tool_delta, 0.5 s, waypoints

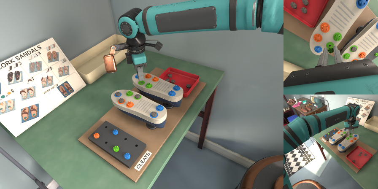R -54 466 626, 0 100 0, 21 0 -98, 19. Camera 610, -7 67 74, 99 10 0

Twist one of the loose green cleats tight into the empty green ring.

R502498509500500500481
